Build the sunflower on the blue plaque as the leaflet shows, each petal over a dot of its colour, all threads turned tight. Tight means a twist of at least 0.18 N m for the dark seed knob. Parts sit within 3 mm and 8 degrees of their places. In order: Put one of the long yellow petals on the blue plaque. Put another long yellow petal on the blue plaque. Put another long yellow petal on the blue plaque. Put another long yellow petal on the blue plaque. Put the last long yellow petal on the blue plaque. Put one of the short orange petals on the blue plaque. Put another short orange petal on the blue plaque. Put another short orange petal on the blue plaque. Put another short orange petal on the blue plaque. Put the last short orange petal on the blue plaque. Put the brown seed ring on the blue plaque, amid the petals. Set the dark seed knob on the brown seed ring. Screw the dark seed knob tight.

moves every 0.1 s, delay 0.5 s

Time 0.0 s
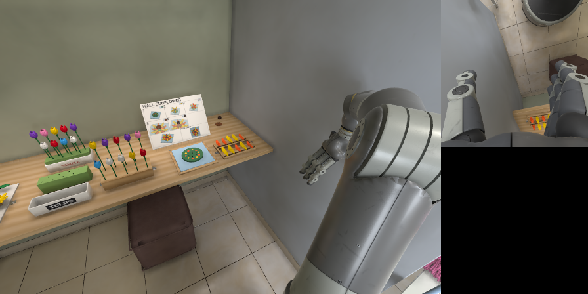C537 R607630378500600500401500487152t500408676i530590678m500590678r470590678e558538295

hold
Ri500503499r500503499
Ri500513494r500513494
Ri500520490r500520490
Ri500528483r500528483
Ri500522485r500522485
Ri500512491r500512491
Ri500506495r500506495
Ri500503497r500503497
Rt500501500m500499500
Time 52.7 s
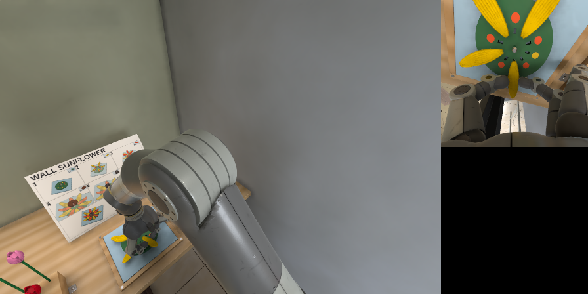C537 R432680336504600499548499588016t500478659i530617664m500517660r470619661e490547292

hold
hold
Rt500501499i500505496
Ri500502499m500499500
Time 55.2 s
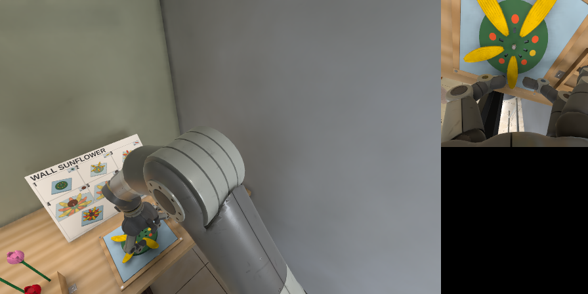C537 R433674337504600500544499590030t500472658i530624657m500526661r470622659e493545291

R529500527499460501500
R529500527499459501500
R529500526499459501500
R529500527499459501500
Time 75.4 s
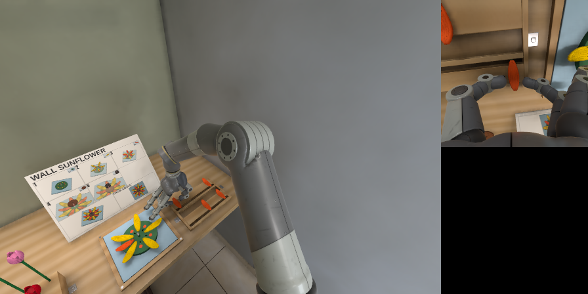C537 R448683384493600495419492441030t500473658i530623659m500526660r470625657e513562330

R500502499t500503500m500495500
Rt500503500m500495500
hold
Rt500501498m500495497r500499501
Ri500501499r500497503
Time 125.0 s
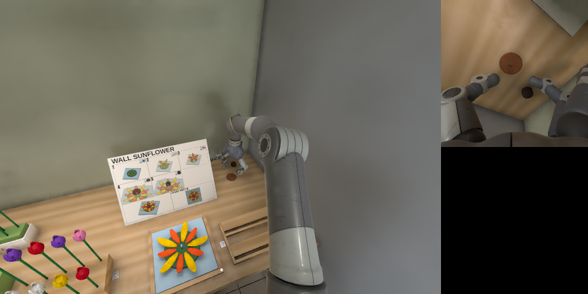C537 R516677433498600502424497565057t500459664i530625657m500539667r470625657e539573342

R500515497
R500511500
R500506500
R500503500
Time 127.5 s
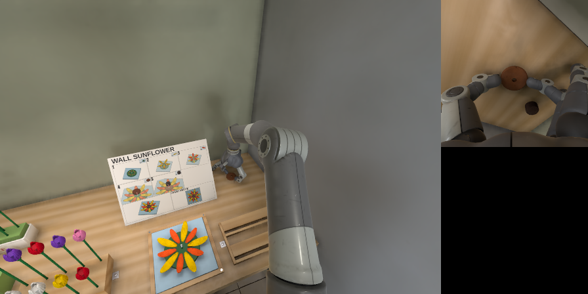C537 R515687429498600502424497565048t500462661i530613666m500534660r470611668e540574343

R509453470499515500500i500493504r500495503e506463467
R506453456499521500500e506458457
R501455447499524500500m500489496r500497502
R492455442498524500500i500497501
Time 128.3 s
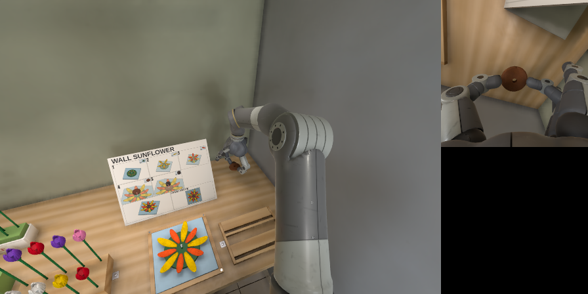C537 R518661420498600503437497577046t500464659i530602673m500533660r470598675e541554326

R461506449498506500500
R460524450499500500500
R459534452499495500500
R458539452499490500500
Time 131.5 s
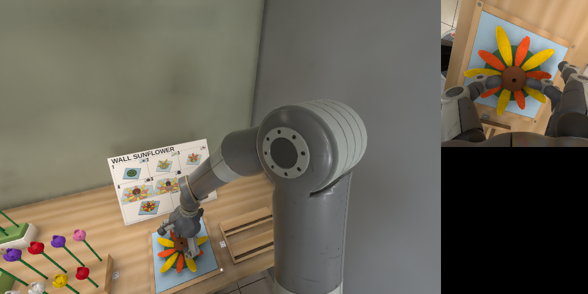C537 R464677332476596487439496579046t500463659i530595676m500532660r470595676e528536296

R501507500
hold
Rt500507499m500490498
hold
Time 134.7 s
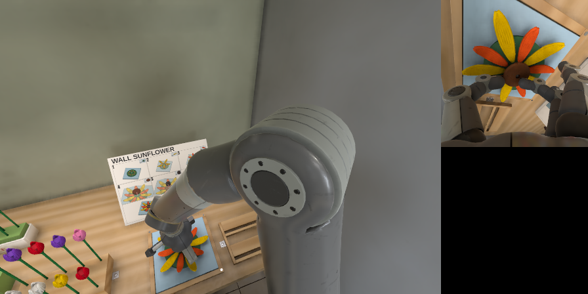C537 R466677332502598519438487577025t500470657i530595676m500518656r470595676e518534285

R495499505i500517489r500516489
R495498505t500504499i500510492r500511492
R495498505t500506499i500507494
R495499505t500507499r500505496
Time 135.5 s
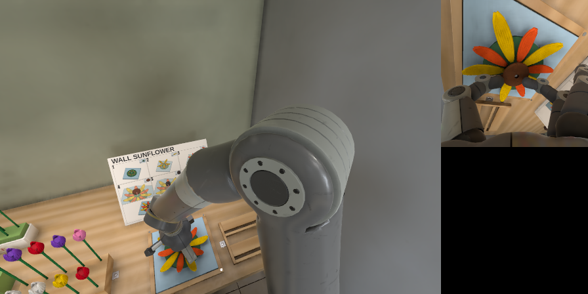C537 R465677333502598518438487577034t500468659i530620661m500525660r470619661e518534285

Rt500511498
Rt500512497
hold
Rt500512497
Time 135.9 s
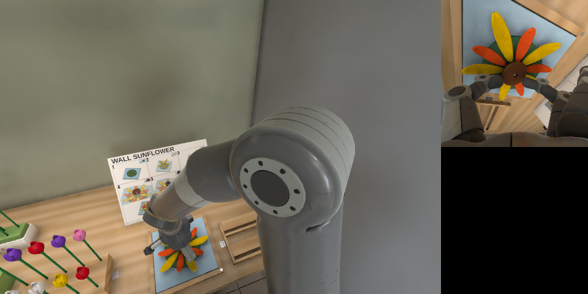C537 R465676333503598518438487577034t500467659i530625657m500525660r470624657e518534285

Rt500510497m500502500
Rt500502499m500511502
R496502504t500496507m500515508
Rt500493508
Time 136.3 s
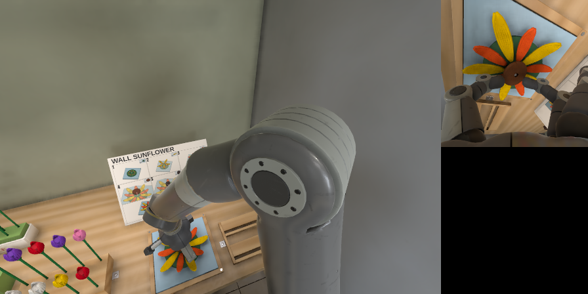C537 R465676333503598518438487578032t500469659i530625657m500525660r470624657e518534285

Rt500495506
R498501502499500501500t500497502
R498500501498500501500t500501498
R498500501496500501500t500502496
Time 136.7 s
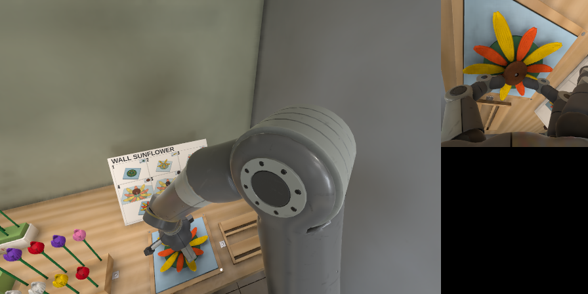C537 R465676333503598518438487577035t500470658i530625657m500528661r470624657e518534285

R498501501494500502500t500503494
R497501502493500502500
R497500502492499502500t500501497
R497500501493500502500t500501500
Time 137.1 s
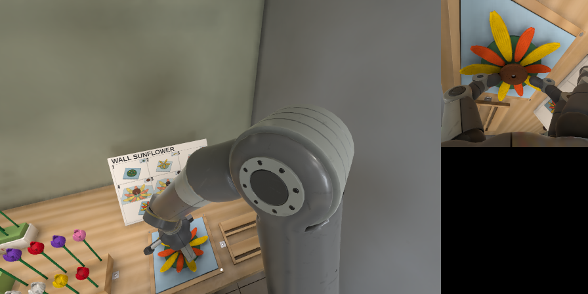C537 R465676333502598518438487577057t500460666i530625657m500540668r470624657e519534285

R497500501495500502500
Rt500503501
R499500501499500501500
R499500501t500504500
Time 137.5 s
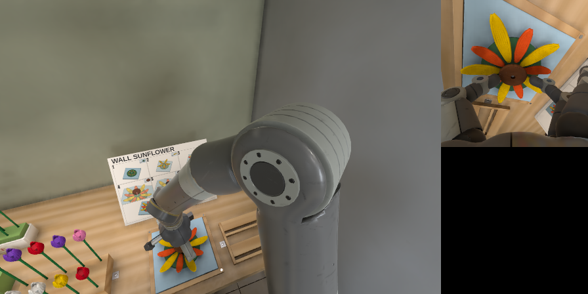C537 R464676333500599510438492578057t500460662i530625657m500540668r470624657e519535288

Rt500504500
hold
Rt500505499
hold
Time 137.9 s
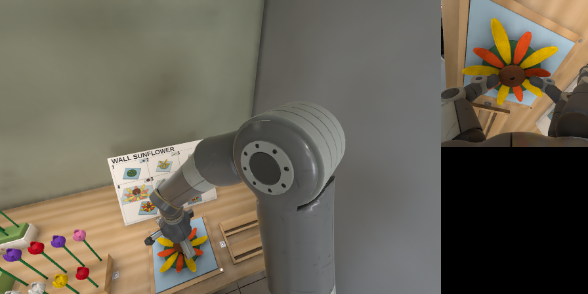C537 R463676333498600503438497578058t500459663i530625657m500540668r470624657e520536292

R500500500t500505499
R501500499
R502500498
R502500497t500504500
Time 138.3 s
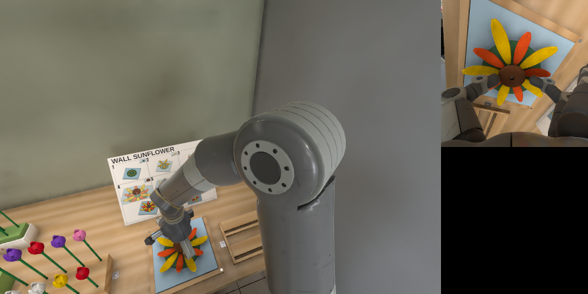C537 R463676333498600502438497578058t500459664i530625657m500540668r470624657e520536292

hold
R501500499
Rt500501500
Rt500499500
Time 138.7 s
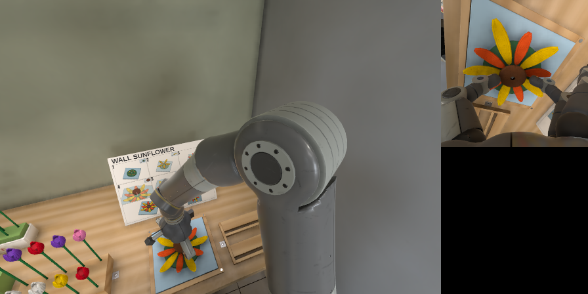C537 R463676333498600502438497578056t500461663i530625657m500540668r470624657e520536291

Rt500499500
Rt500499500
Rt500497501
Rt500496502
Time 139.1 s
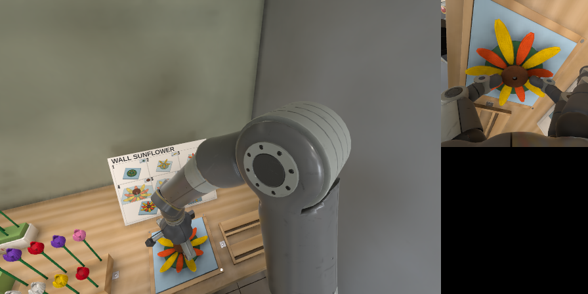C537 R464676332497600503438496578053t500463663i530625657m500540668r470624657e521535290

Rt500494505m500503505
Rt500493509m500505508
hold
R501499499t500497505
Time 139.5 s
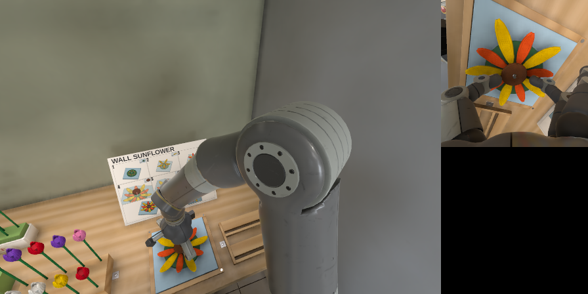C537 R464676332497600503438496578054t500463663i530625657m500540668r470624657e521535290

hold
R500497500
R500497500t500501500
R500498500t500501500
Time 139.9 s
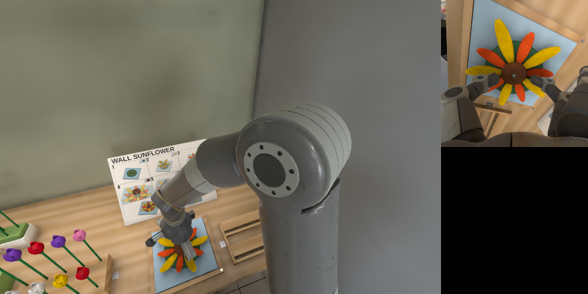C537 R464676332497600503438496578063t500457668i530625657m500544673r470624657e521535290

Rt500499500
Rt500499500
hold
Rt500503495m500496493
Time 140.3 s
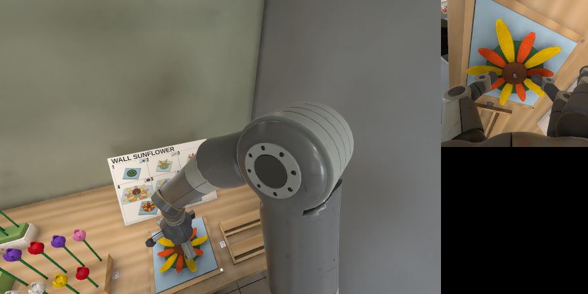C537 R464676332497600503438496578069t500453674i530625657m500545676r470624657e521535290

Rt500505493m500495493
Rt500505492m500495492
Rt500505493m500496493
Rt500503495
Rt500502496
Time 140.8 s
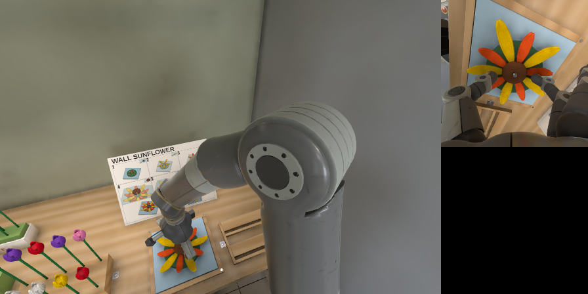C537 R464675332497600503438496578069t500453673i530625657m500545676r470624657e521535289

Rt500501503i500498502m500495499r500499501
Rt500498503i500501500m500500499r500501500
Rt500500501i500500501m500498499
R500497500t500500497m500502500
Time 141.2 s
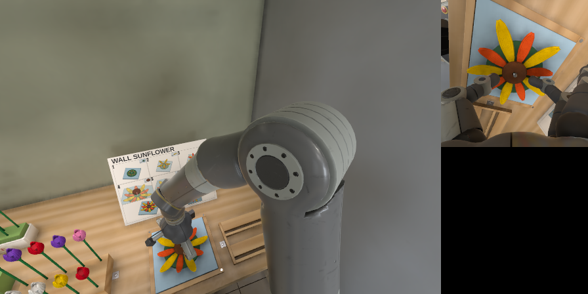C537 R464675332497600503438496578054t500460665i530625657m500537665r470624657e521535289

R500495500499500499500
R500492500i500501499
R500491500498500498500
R500491500
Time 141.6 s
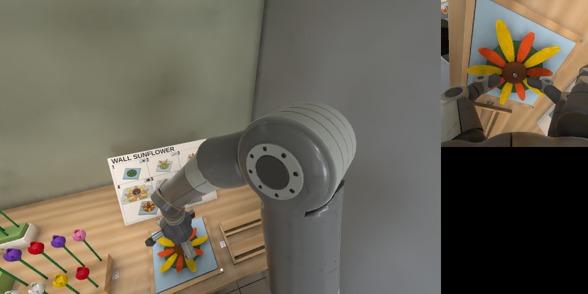C537 R464675332497600503438496578051t500461664i530625657m500535663r470625657e521535289

R499493501499500499500
R500496500
hold
hold
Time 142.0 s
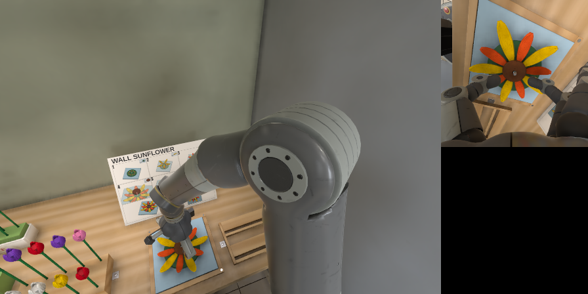C537 R464673332499600501438498578052t500461661i530624657m500536664r470624658e522535288

R500500500
Rt500499501m500501501
Rt500493507i500496504m500507506r500497503
Rt500478515i500485512m500524514r500486511
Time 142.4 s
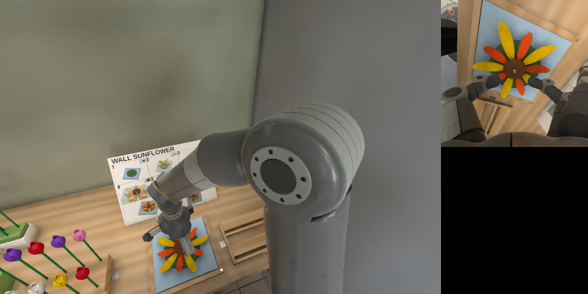C537 R464670332500600500438500578052t500461661i530624657m500536664r470624658e522534287

Rt500461516i500473518m500538515r500474517
Rt500458509i500473517m500543508r500476515
Rt500468501i500481510m500526501r500482509
Rt500483498i500489505m500511499r500489505
Rt500492498m500506499
hold
R501499501t500502499i500495500m500497499r500494500
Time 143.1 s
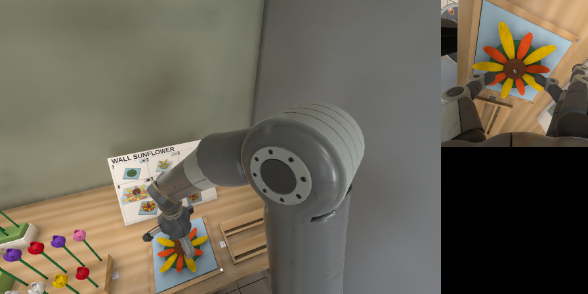C537 R464670332500600500438500578096t500441675i530611668m500560678r470611668e522534287

R505497507500498500500t500511500i500488500m500488500r500487500
R511493516500495500500
R521487530501491501500t500510499i500490499m500490499r500489499
R530482541501487501500t500508499i500490499m500490499r500489499
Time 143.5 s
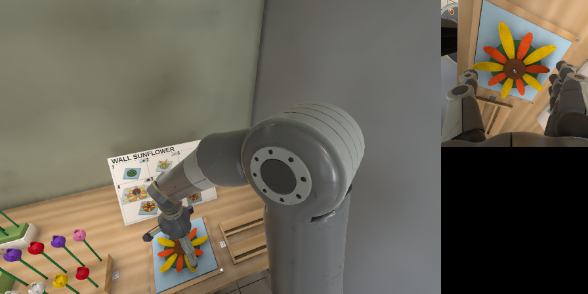C537 R464670332500600500438500578152t500409677i530591678m500588679r470592678e522534288

R534479548501485501500t500507500i500489500m500489500r500489500
R535478552502484501500t500506500i500488500m500488500r500488500
R534478553502483501500t500507499i500488500m500488500r500487500
R533478554502483500500t500508499i500488500m500488500r500488500
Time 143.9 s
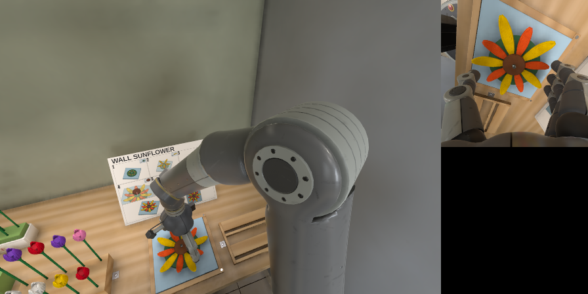C537 R467669335500600500435500576139t500417677i530580679m500580679r470580679e523534287

R533478555502484500500t500508499i500488500m500488500r500488500
R531478555503484500500t500509500i500488500m500488500r500488500
R530479555503483500500t500510500i500488500m500488500r500488500
R529481556503483500500t500511500i500488500m500488500r500488500
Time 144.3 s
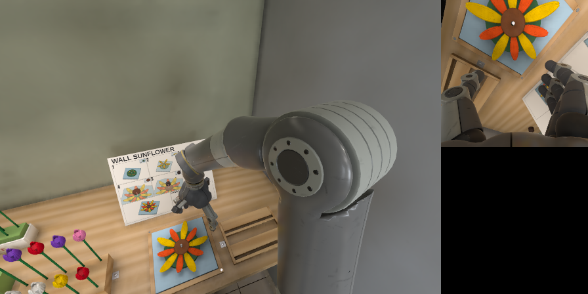C537 R480660355498600502420497560118t500425677i530567678m500567678r470566678e529534288

R527487557503483500500t500511500i500488500m500488500r500488500
R526494557503483500500t500511500i500488500m500489500r500489500
R523504558503483500500t500511500i500495500m500495500r500495500
R522514559503482500500t500512500i500495500m500496500r500496500
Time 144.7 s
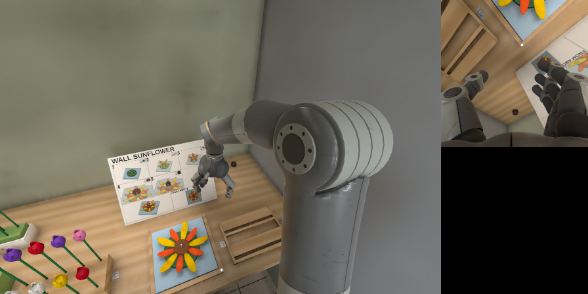C537 R495650380496600504407495538095t500434676i530553678m500552678r470551678e533536296

R519525560503482500500t500512500
R517534560504483500500t500512500
R514538558504483500500t500505499i500496499m500496499r500497499e500549545
R511537555504484500500t500502500i500499500m500499500r500499500e488551540
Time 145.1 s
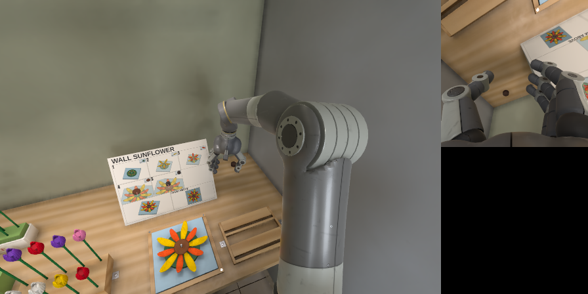C537 R507644405494600506401494512069t500446676i530538678m500538678r470537678e539544311

R507533548504486500500t500504500i500498500m500498500r500498500e484550534
R503528540504488499500t500512498i500495499m500495499r500495499e489550528
R502522534504490499500t500501500i500501500m500501500r500501500e493549523
R501517523503494500500t500499500e495536515
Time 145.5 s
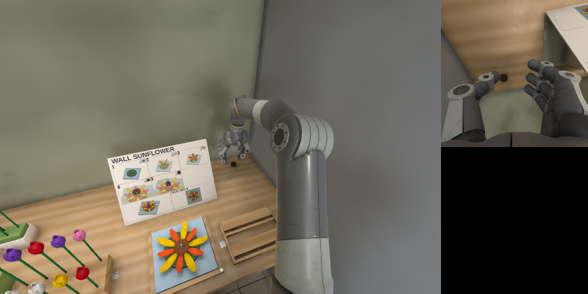C537 R515651428492599507401493488054t500457676i530534678m500535678r470534678e543561333

R500512511502497500500t500497501
R500506504
R500504502
R499503501
